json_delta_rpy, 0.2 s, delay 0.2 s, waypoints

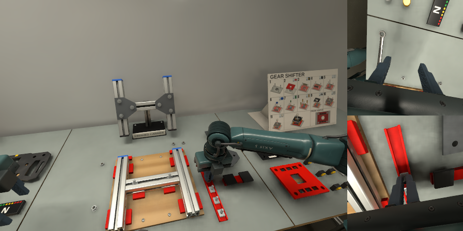R 395 -199 881, 0 0 -100, 0 -100 0, 7. L 349 335 993, 0 0 -100, 100 0 0, 58. Base. Camera 115 -16 1382, 79 -15 -59, -18 -98 0

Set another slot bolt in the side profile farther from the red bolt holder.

{"right": {"position": {"x": -9.8, "y": 1.8, "z": 30.0}, "rotation": {"roll": -0.1, "pitch": 0.1, "yaw": -0.1}, "grip": 0.00}, "left": {"position": {"x": -0.4, "y": 0.5, "z": 0.1}, "rotation": {"roll": 0.2, "pitch": 0.2, "yaw": 0.0}}, "base": {"forward": -0.4, "left": 0.2, "turn_left": 0.0}}
